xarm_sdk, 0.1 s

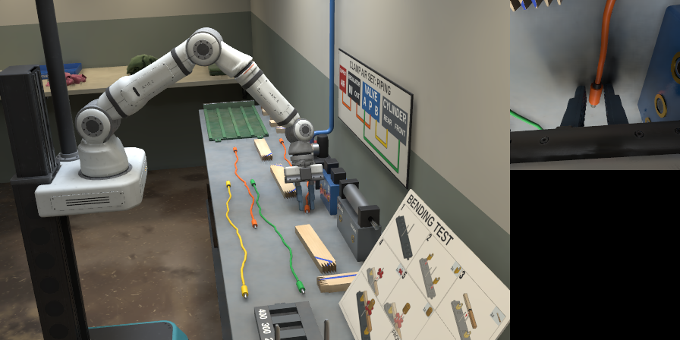R 662 -184 15, 1 -40 -92, 100 2 0, 22. Base. Camera 380 -1756 755, 8 93 -36, 99 -10 -4
arm.set_servo_cartesian([662.0, -183.6, 15.0, 179.8, 23.5, 91.3])
arm.set_gripper_position(168)
base.move(0.0, 0.0, 0.0)

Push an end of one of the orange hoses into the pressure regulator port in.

arm.set_servo_cartesian([662.1, -182.6, 13.7, 179.9, 23.3, 91.3])
arm.set_gripper_position(167)
